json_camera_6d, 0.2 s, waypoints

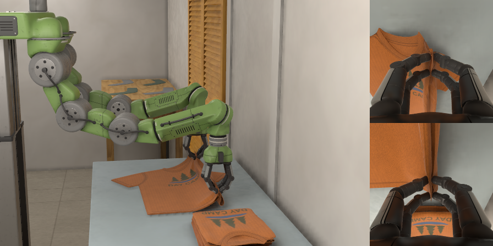R 108 216 1754, 0 98 21, 99 -3 15, 1, tips 18 -10 145, 18 8 144, -18 8 144, -18 -8 144. L 45 133 2149, 0 98 21, 99 -4 15, 1, tips 19 9 144, 18 -7 143, -18 -9 144, -18 8 143. Base. Camera 1425, 0 -98 -21
{"right": {"position": [0.108, 0.216, 1.754], "rotation": [-0.156, -0.204, 0.966, 0.988, -0.035, 0.152], "gripper": 0.001, "thumb": [0.018, -0.010, 0.145], "index": [0.018, 0.008, 0.144], "middle": [-0.018, 0.008, 0.144], "ring": [-0.018, -0.008, 0.144]}, "left": {"position": [0.045, 0.133, 2.149], "rotation": [-0.152, -0.203, 0.967, 0.988, -0.036, 0.148], "gripper": 0.001, "thumb": [0.019, 0.009, 0.144], "index": [0.018, -0.007, 0.143], "middle": [-0.018, -0.009, 0.144], "ring": [-0.018, 0.008, 0.143]}, "base": [0.000, 0.000, 0.000]}

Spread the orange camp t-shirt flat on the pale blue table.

{"right": {"position": [0.111, 0.195, 1.752], "rotation": [-0.156, -0.213, 0.965, 0.988, -0.049, 0.149], "gripper": 0.000, "thumb": [0.018, 0.014, 0.131], "index": [0.018, -0.025, 0.122], "middle": [-0.018, -0.025, 0.122], "ring": [-0.018, 0.025, 0.122]}, "left": {"position": [0.048, 0.112, 2.148], "rotation": [-0.152, -0.208, 0.966, 0.988, -0.043, 0.146], "gripper": 0.000, "thumb": [0.019, -0.014, 0.131], "index": [0.018, 0.023, 0.124], "middle": [-0.018, 0.023, 0.124], "ring": [-0.018, -0.024, 0.123]}, "base": [0.000, 0.000, 0.000]}
